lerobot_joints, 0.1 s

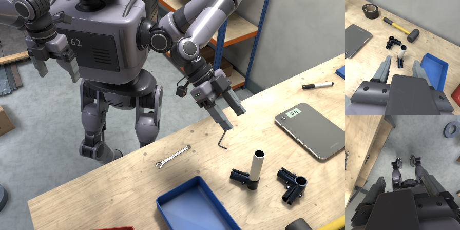R joints 126 6 -89 87 -54 97 -97, 341 18 256, 0 0 -100, 0 -100 0, 94. L joints 7 132 -4 123 -104 78 -77, 372 528 234, 31 71 -63, 91 -41 -1, 57. Torso joints 364. Camera 868 489 749, -66 -16 -73, -24 97 0
{"right_j1.pos": 126.0, "right_j2.pos": 6.2, "right_j3.pos": -88.7, "right_j4.pos": 86.8, "right_j5.pos": -54.3, "right_j6.pos": 96.5, "right_j7.pos": -96.8, "right_grip.pos": 100, "left_j1.pos": 7.4, "left_j2.pos": 132.1, "left_j3.pos": -4.5, "left_j4.pos": 123.5, "left_j5.pos": -103.7, "left_j6.pos": 77.9, "left_j7.pos": -77.3, "left_grip.pos": 60, "t1.pos": 364.1}

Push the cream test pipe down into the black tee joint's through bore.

{"right_j1.pos": 126.0, "right_j2.pos": 6.1, "right_j3.pos": -88.7, "right_j4.pos": 86.8, "right_j5.pos": -54.3, "right_j6.pos": 96.5, "right_j7.pos": -96.8, "right_grip.pos": 100, "left_j1.pos": 8.8, "left_j2.pos": 132.2, "left_j3.pos": -1.4, "left_j4.pos": 122.9, "left_j5.pos": -100.8, "left_j6.pos": 81.1, "left_j7.pos": -79.6, "left_grip.pos": 60, "t1.pos": 364.9}
